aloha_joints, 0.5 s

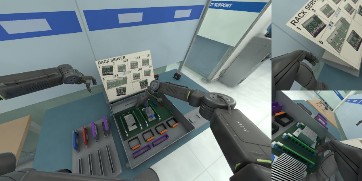R joints 73 20 -96 68 116 -59 -75, 511 -6 75, 0 0 -100, -35 94 0, 67, tips 16 -4 104, 20 75 105, 6 76 105, -8 33 56, -18 33 50. L joints 110 69 -120 108 64 -49 50, 545 329 217, 0 0 -100, -100 -1 0, 58, tips 13 -4 105, 20 -75 105, 6 -74 105, -8 -34 56, -18 -33 50. Torso joints 773. Base. Camera 134 5 638, 69 6 -72, 8 -100 0
[1.916, 1.213, -2.093, 1.889, 1.124, -0.861, 0.880, 0.71, 0.013, -0.004, 0.105, 0.020, -0.075, 0.105, 0.006, -0.074, 0.105, -0.008, -0.034, 0.056, -0.018, -0.033, 0.050, 1.282, 0.351, -1.670, 1.195, 2.032, -1.031, -1.315, 0.83, 0.016, -0.004, 0.104, 0.020, 0.075, 0.105, 0.006, 0.076, 0.105, -0.008, 0.033, 0.056, -0.018, 0.033, 0.050, 0.773, 0.000, 0.000, 0.000]

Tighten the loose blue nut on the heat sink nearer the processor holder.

[1.914, 1.208, -2.093, 1.883, 1.126, -0.860, 0.880, 0.72, 0.013, -0.004, 0.105, 0.020, -0.075, 0.105, 0.006, -0.074, 0.105, -0.008, -0.034, 0.056, -0.018, -0.033, 0.050, 1.275, 0.288, -1.649, 1.081, 2.043, -1.065, -1.357, 0.67, 0.009, 0.009, 0.104, 0.020, 0.076, 0.105, 0.006, 0.076, 0.105, -0.008, 0.034, 0.055, -0.018, 0.033, 0.049, 0.773, 0.000, 0.000, 0.001]
